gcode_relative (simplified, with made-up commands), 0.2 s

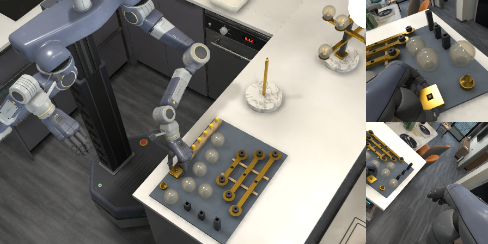R 342 -370 392, 1 0 -100, 99 15 1, 96, tips 15 -12 123, 21 106 124, 4 106 125, -13 107 122, -28 104 102. L 517 -112 23, 2 -37 -93, -100 -5 0, 25, tips 15 -18 124, 15 -73 125, 6 -44 67, -10 -40 60, -21 -40 54. Base. Camera 1231 -734 1614, -43 41 -80, 76 64 -8

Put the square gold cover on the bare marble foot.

T2 G91 G1 X0.0 Y0.0 Z0.0 A0.0 B0.0 C0.0 S9.5
T2 M100 (index) 0.1 0.9 0.0
T2 M100 (middle) 0.0 0.0 -2.0
T2 M100 (little) -0.2 -0.5 -1.4
